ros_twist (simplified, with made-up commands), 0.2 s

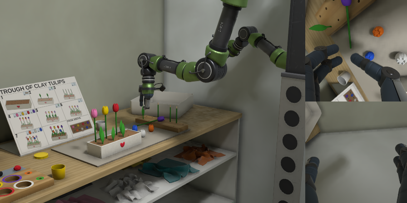R 572 -253 372, 99 -7 -12, 12 0 99, 126, tips 0 -75 146, 12 74 147, -12 74 147. L 568 269 128, 41 -18 -89, -78 44 -45, 17, tips 0 -1 140, 12 -37 146, -12 -31 147. Base. Camera -872 1472 611, 73 -64 -23, -66 -75 0

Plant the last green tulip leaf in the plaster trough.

right_twist: {linear: {x: 0.000, y: 0.000, z: 0.000}, angular: {x: 0.00, y: 0.00, z: 0.00}}
right_gripper: {position: 0.126}
right_thumb: {thumb_x: 0.000, thumb_y: 0.000, thumb_z: 0.000}
right_index: {index_x: 0.000, index_y: 0.000, index_z: 0.000}
right_middle: {middle_x: 0.000, middle_y: 0.000, middle_z: 0.000}
left_twist: {linear: {x: 0.174, y: -0.145, z: -0.020}, angular: {x: -0.01, y: 0.13, z: 0.00}}
left_gripper: {position: 0.017}
left_thumb: {thumb_x: 0.000, thumb_y: 0.000, thumb_z: 0.000}
left_index: {index_x: 0.000, index_y: 0.000, index_z: 0.000}
left_middle: {middle_x: 0.000, middle_y: 0.000, middle_z: 0.000}
cmd_vel: {linear: {x: 0.000, y: 0.000}, angular: {z: 0.00}}
